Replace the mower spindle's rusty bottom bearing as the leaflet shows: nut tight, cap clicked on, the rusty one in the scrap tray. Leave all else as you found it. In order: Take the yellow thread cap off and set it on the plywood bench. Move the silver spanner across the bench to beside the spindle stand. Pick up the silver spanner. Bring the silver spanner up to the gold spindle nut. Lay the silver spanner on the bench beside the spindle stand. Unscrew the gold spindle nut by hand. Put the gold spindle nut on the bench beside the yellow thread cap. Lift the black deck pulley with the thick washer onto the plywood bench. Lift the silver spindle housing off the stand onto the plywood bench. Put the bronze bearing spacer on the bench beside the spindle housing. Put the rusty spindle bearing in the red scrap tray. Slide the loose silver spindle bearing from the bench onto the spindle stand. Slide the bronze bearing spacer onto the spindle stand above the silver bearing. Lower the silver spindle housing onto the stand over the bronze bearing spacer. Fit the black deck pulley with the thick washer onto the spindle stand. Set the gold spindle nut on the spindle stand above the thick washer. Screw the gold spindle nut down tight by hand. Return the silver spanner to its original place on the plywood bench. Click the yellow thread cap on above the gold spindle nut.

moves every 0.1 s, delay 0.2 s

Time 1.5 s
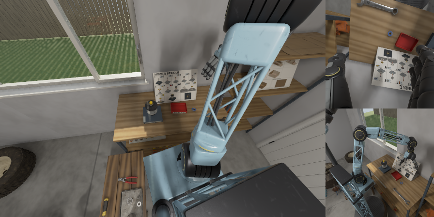C553 R594612413500600500405500467152t500408676i530590678m500590678r470590678e544507315

hold
Ri500503499r500503499
Ri500513494r500513494
Ri500520490r500520490
Ri500528482r500528482
Ri500522485r500522485
Ri500515489r500515489
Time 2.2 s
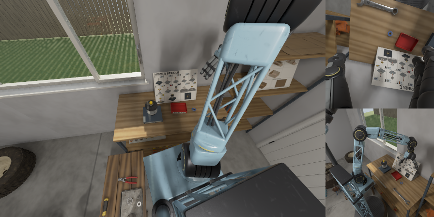C553 R594612413500600500405500467152t500408676i530609669m500590678r470609669e544507315

Ri500507494r500507494
hold
hold
R496501499500502500500t500504500m500497500
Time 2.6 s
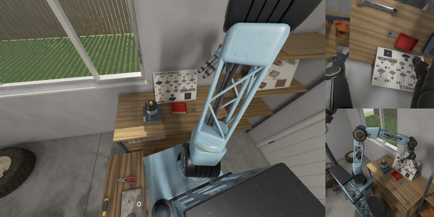C553 R594612413500600500405500467152t500407676i530622659m500590678r470622659e544507316

R489504498500505500500t500507500m500493500
R479507497500508500500t500510500m500490500
R472509495500511500500t500511500m500490500
R467510495500514500500t500510499m500490499
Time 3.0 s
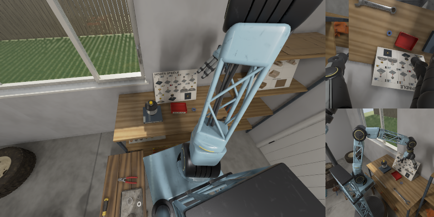C553 R591613413500600500404500472149t500413676i530621660m500585679r470621660e543507315

R464511494500515500500t500508499m500490499
R463512494500515500500t500506499m500489499
R463511494500515500500t500506500m500489500
R463511494500516500500t500507500m500489500
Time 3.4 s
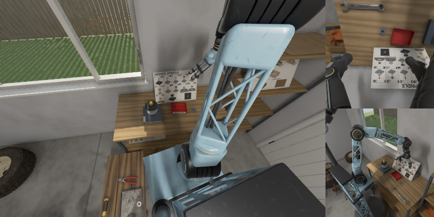C553 R576618410500600500400500494122t500425676i530621660m500570678r470621661e539505310

R463512494500516500500t500508500m500489500
R463512494500515501500t500508500m500489500
R464511494501515501500t500509500m500489500
R464511494500515501500t500509500m500488500
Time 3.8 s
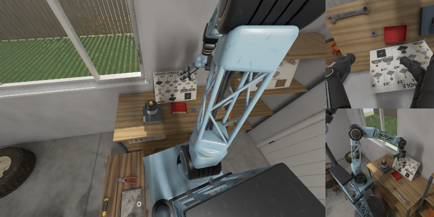C553 R562622408501600500401501515104t500431676i530621660m500558678r470621661e537504307

R463512494500515500500t500509500m500488500
R463512494500515500500t500509500m500488500
R463512494500515500500t500509500m500488500
R464512494500515501500t500509500m500488500
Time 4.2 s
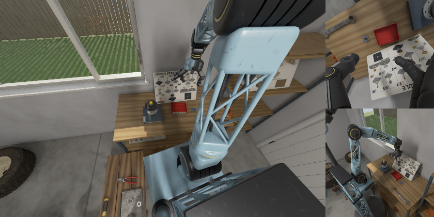C553 R545628405501600500408501539078t500442676i530621660m500543678r470621661e534504304

R463512494500515501500t500509500m500495500
R463512494500515501500t500510500m500496500
R463511494501515500500t500512500m500497500
R464512494500515500500t500512500
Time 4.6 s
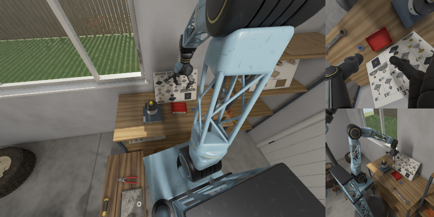C553 R530633403500600500419500558058t500452676i530621660m500533678r470621661e531504304

R464512494500515501500t500512500
R463512494500515501500t500504499i500503497m500493499r500503497
R463512494500515501500t500512497i500500499m500480494r500500499
R463512494500515500500t500502500i500504496m500501501r500504496
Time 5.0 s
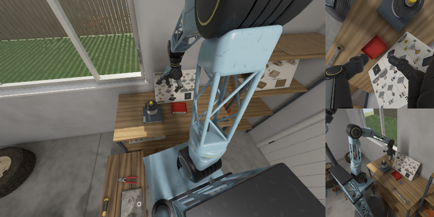C553 R515638401501600500434500575042t500464676i530621661m500529678r470621661e527505305

R464512494500515500500t500502501i500505496m500507502r500505496
R464511494501515501500t500499501i500509492r500509492
R464511494501516501500i500505496r500505496
R463512493500516501500i500502498r500502498
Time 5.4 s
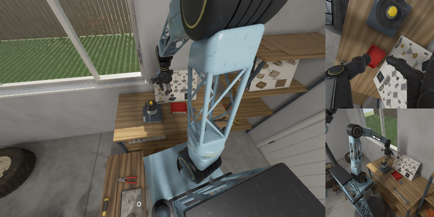C553 R501642398501600500450501586037t500467676i530621660m500528678r470621660e523505307

R463513494500515501500
R465511495500514501500i500501499r500501499e481505504
R468510495500514500500
R472509495500511500500
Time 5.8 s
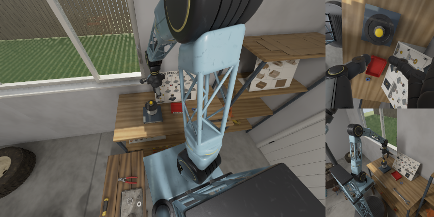C553 R485648396501600500473500596040t500467676i530623659m500530678r470623659e515507310

R479507496500508501500
R489504497500505501500
R496501499
R499500500
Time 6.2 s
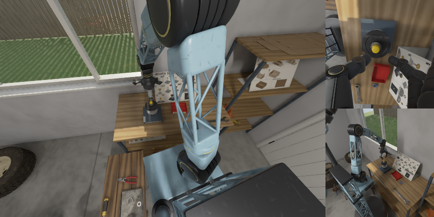C553 R476651394501600500485500599040t500467676i530623658m500531678r470623658e510509311

hold
hold
R501506497
R503515492
R504523491
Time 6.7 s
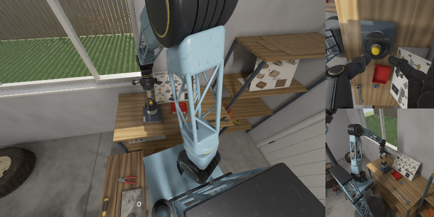C553 R475652394500600500486500599040t500467676i530623658m500531678r470623658e510509311

R503527495
R501525498
R500518500
R500509499
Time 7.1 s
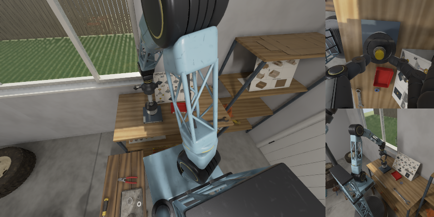C553 R477661392501600500486500599040t500467676i530623658m500531678r470623658e508510314

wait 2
R500500500
Ri500501499m500499500r500501499
Rt500504500m500496500
Rt500505500m500495500
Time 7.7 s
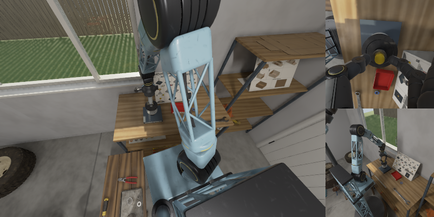C553 R476664391500600500486500599040t500467676i530623658m500531678r470623658e506512317

Ri500502498m500495500r500502498
Rt500505500m500495500
Rt500505500m500495500
Rm500495500
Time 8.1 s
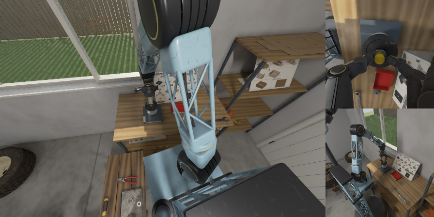C553 R476664391500600500486500599030t500472676i530622659m500525678r470622659e506512317

Rt500505500m500495500
Rt500505500m500494500
Rt500499500m500499499
Rt500509497i500501499m500484494r500501499
Rt500518492i500497502m500471486r500497502
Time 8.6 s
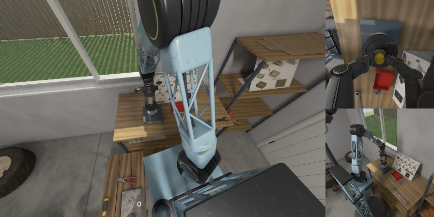C553 R476664391500600500486500599021t500476676i530622659m500521679r470622659e506512317

Rt500525489i500493505m500462480r500493505
R500498500i500492506r500492506
R500495500i500495504r500495504
R500491500i500498501r500498501
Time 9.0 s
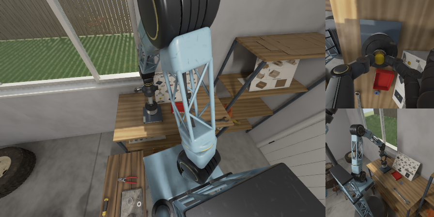C553 R476664391500600500486500599017t500478675i530611668m500518678r470611668e506512317

R500489499
R500487500i500499500r500499500
R500485500i500495503r500495503
R500487500i500493504r500493504
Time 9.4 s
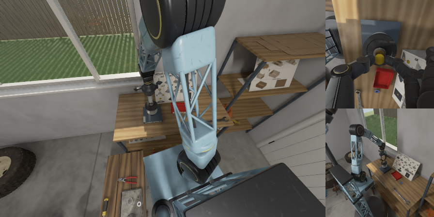C553 R476661391500600500486500599017t500478675i530609670m500518678r470609670e507511315

hold
Ri500495502r500495502
Ri500496502r500496502
Ri500496502r500496502
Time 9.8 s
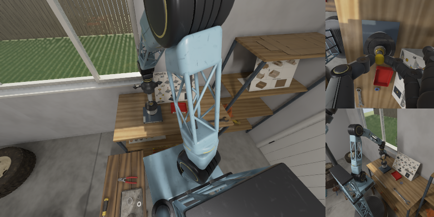C553 R476657391500600500486500599017t500478675i530601673m500518678r470601673e509510312

R494502502t500519492i500495502m500470486r500495502
R484506505t500516494m500475489
R470511509t500513495i500497501m500479491r500497501
R460515512t500511496m500481493
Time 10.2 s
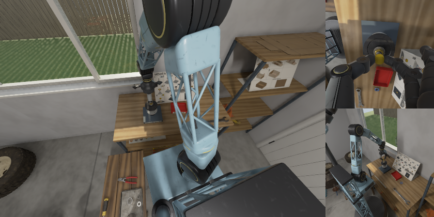C553 R474657392500600500486500599017t500478675i530597676m500519678r470597676e508510313

R454518513t500510497m500483494
R452520513t500509497m500484494
R458527512501500501500t500508497m500485494
R466536510m500486495
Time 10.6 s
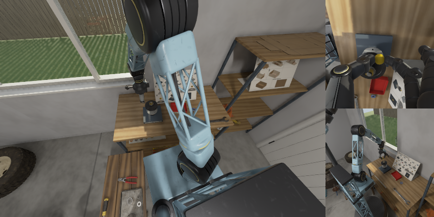C553 R458664397501600499486501599018t500478675i530595676m500519678r470595676e498515320

R479542506t500508498
R490541503m500487495
R498539500
R501537500t500508498m500488496
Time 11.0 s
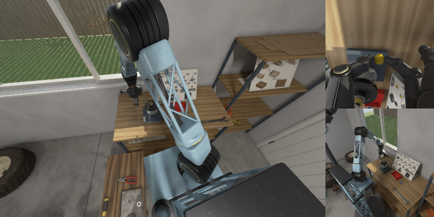C553 R446679400501600500486500599019t500477675i530595676m500519678r470595676e486525329

R501536500
R501536500
R501534499
R501532500
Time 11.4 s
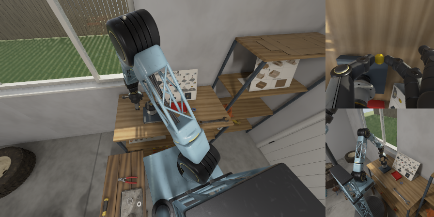C553 R446696401501600500486500599019t500477676i530595676m500519678r470595676e478535339

R501526500
R501519500
R500510500
hold
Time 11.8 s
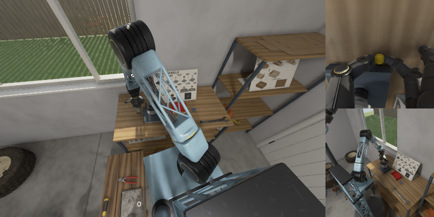C553 R446707401501600500486500599019t500477676i530595676m500519678r470595676e475541344

hold
Rt500505498m500491497
Rt500501499m500497499
Rt500499500m500501500
hold
Rt500499500m500501500
Rt500498500m500501500
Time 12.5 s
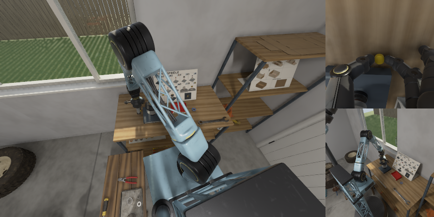C553 R446708401500600500486500599021t500477675i530595676m500521678r470595676e475542345

Rt500496500m500504500
R500500499t500491500i500511494m500509500r500511494
R500493499t500487501i500519489m500513500r500519489
R500485500t500487501i500520488m500512500r500520488
R500481500t500495500i500518488m500504500r500518488
R500484500t500501500i500511492m500499500r500511492
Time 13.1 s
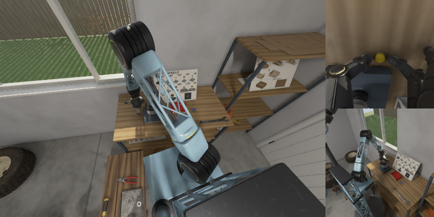C553 R446706400500600500486500599039t500468676i530608669m500530678r470608669e475541344

R500490500i500508494m500497500r500508494
Rt500503500i500505496r500505496
hold
hold
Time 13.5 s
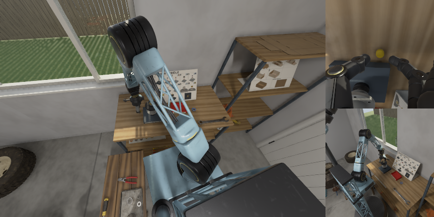C553 R446701400500600501486499599042t500466676i530623659m500531678r470623659e477537341

hold
Rt500492503m500508503
Rt500472506m500528505
Rt500453504m500545503
Rt500449498m500545498
Rm500535495
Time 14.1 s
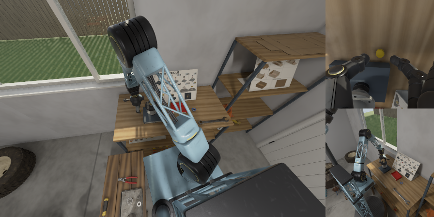C553 R446701400500600500486500599057t500459679i530625657m500540681r470625657e477537341

hold
Rt500491496
hold
R500498500t500499498m500499499
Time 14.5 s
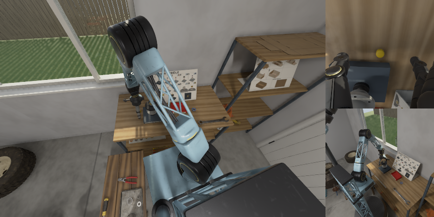C553 R446701400500600500486500599152t500412678i530625657m500588679r470625657e477537341

R500489500t500503499m500495499
R500478500t500507500m500492500
R501468500t500509500m500491500
R504465499t500511500m500490500
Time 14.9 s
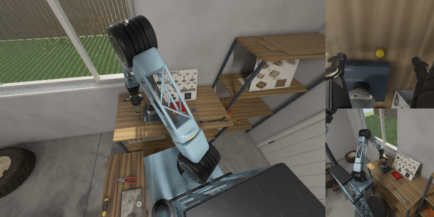C553 R446699400500600500486500599152t500410676i530625657m500588678r470625657e478536340

R516466495t500510500m500490500e517478480
R531470491t500508500m500489500
R543481487t500506500m500489500
R550493485t500506500m500489500
